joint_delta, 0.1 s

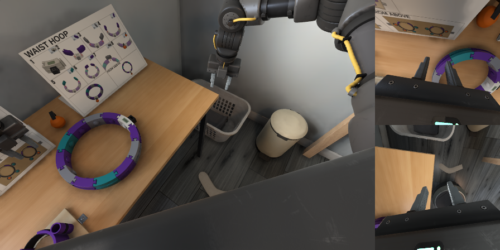R joints 98 30 -117 85 -68 9 -5, 581 -284 129, 0 0 -100, -51 -86 0, 48. L joints 101 55 -118 103 -70 1 -7, 485 417 125, 0 0 -100, 59 -81 0, 39. Torso joints 735. Head -16 58. Camera 117 -19 656, 51 -14 -85, -27 -96 0

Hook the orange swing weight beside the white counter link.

R500499500501499499501500 L500501500501501499499500 E500500
